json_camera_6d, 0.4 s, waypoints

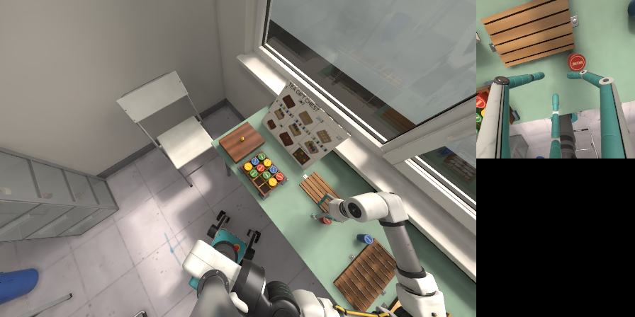R 393 256 763, 0 36 93, -13 93 -35, 55, tips 0 -34 200, 30 17 200, -30 17 199. Base. Camera 907, -1 -36 -93
{"arm": {"position": [0.393, 0.256, 0.763], "rotation": [0.991, 0.124, -0.049, -0.133, 0.926, -0.354], "gripper": 0.055, "thumb": [0.000, -0.034, 0.200], "index": [0.030, 0.017, 0.200], "middle": [-0.030, 0.017, 0.199]}, "base": [0.000, 0.000, 0.000]}

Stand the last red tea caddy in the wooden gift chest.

{"arm": {"position": [0.447, 0.296, 0.764], "rotation": [0.991, 0.122, -0.054, -0.134, 0.924, -0.357], "gripper": 0.056, "thumb": [0.000, -0.034, 0.200], "index": [0.029, 0.017, 0.200], "middle": [-0.030, 0.017, 0.199]}, "base": [0.000, 0.000, 0.000]}
